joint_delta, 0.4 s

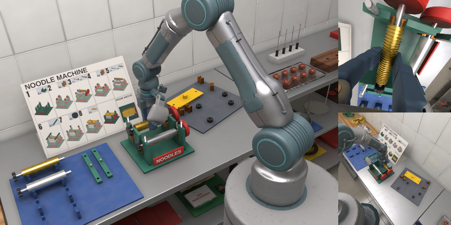R joints -3 34 107 0 39 -75, 557 30 97, 0 0 -100, -98 22 0, 31. Torso joints 233. Base. Camera -326 705 928, 62 -54 -57, -68 -73 -5

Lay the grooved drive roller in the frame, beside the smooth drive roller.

R493507502479490523469 B500500500
